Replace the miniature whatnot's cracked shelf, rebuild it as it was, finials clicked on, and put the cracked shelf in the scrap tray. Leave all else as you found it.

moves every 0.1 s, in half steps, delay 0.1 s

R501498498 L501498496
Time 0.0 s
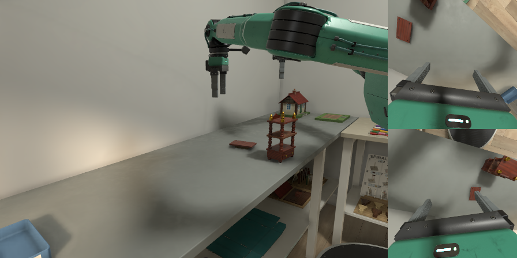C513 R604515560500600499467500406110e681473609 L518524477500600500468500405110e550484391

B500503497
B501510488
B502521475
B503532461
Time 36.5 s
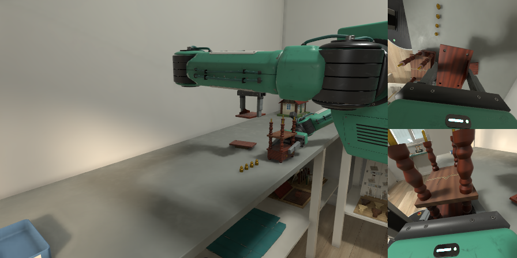C513 R583584496427526437435501576072e706527529 L551553511500600500434501576071e492503438

L424576525
L422576526
L422576526e495536492
L424576525e498532495
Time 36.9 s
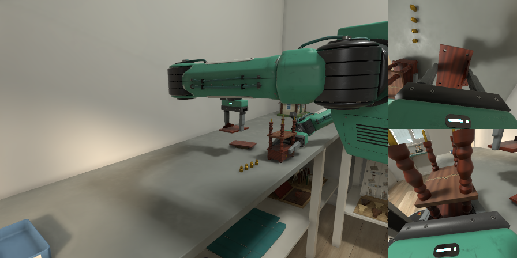C513 R583584496427526437435501576072e706527529 L536567516500600500434500575071e490509436

L431576523
L446580518
L466574511
L486560503
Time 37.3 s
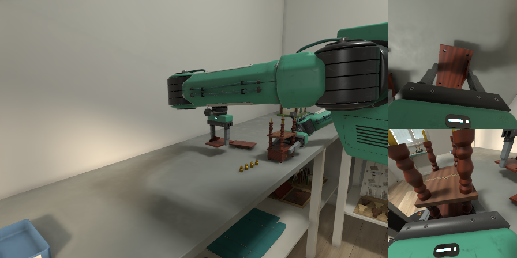C513 R583584496427526437435501576072e706527529 L522584521500600500434501575071e490517435

L498540499
L503520499
L503506499
hold
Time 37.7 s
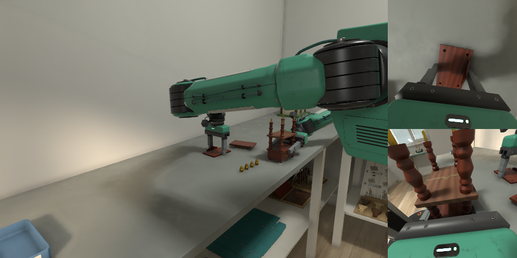C513 R583584496427526437435501576072e706527529 L520593522500600500434500575071e491522435

L501502498
hold
hold
L501502498500500500511
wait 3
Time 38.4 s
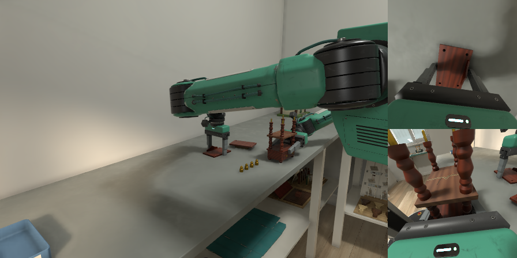C513 R583584496427526437434501576072e706527529 L520593522500600500434500575081e491522435

L503484499
L501452498e497474501
L510420497e495456502
L528404493e498454506
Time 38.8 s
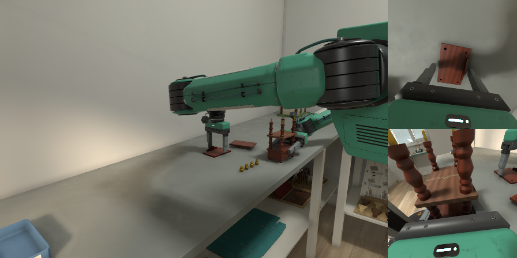C513 R583584496427526437434501576072e706527529 L521585522500600500434500575082e490517435

L551406489e503458510
L566410489e508456514
L576418486
L578418486
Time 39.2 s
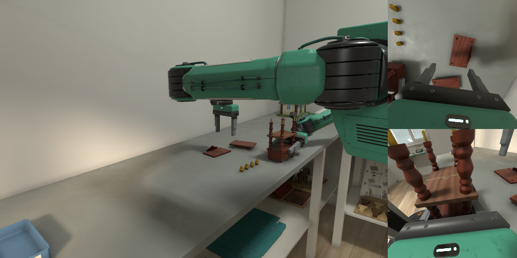C513 R583584496427526437434501576072e706527529 L533567520500600500434500575082e491508437

L580418485
L580424485
L587434484
L594442484e535468532
